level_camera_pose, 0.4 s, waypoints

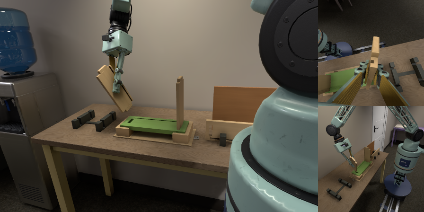R -209 211 832, -9 89 -44, -80 20 57, 12. Camera 431, -2 34 94, 100 5 0
R448553458491589456420520557012

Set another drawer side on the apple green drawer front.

R458550459479574436407506537000
